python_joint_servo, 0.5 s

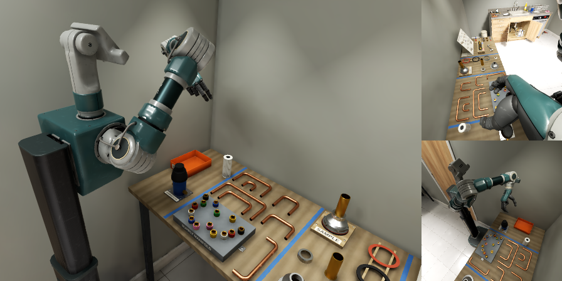R joints 140 7 -122 84 -64 110 14, 528 -63 1373, 55 -20 -81, -57 -80 -18, 65, tips 15 7 124, 24 87 125, 6 87 125, -10 40 66, -21 39 60. Torso joints 829. Base. Camera -329 -690 1711, 73 50 -47, 59 -81 5
arm.servo_j([2.451, 0.122, -2.131, 1.467, -1.123, 1.922, 0.251])
arm.gripper.move(0.065)
arm.move_thumb(0.015, 0.007, 0.124)
arm.move_index(0.024, 0.087, 0.125)
arm.move_middle(0.006, 0.087, 0.125)
arm.move_ring(-0.010, 0.040, 0.066)
arm.move_little(-0.021, 0.039, 0.060)
torso.move(0.829)
base.move(0.000, 0.000, 0.000)

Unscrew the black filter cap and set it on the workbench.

arm.servo_j([2.242, 0.220, -2.085, 1.554, -0.933, 1.688, 0.416])
arm.gripper.move(0.066)
arm.move_thumb(0.015, 0.006, 0.124)
arm.move_index(0.024, 0.088, 0.125)
